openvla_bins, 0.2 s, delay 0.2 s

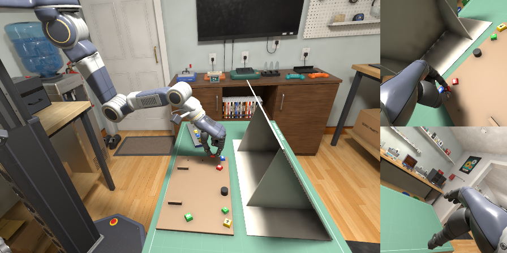R -210 154 208, 61 78 8, 62 -41 -67, 96, tips 15 -12 123, 21 106 124, 4 106 125, -13 107 122, -28 104 102. L 82 94 658, 8 87 49, -93 -11 34, 3, tips 15 -33 124, 16 -58 126, 7 -44 65, -10 -41 58, -22 -41 52. Base. Camera 471, -7 -87 -49

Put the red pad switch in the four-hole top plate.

128 128 128 128 128 128 255 128 128 128 128 128 128 128 128 128 128 128 128 128 128 128 117 109 163 125 97 111 0 128 128 128 128 128 128 128 128 128 128 128 128 128 128 128 128 128 128
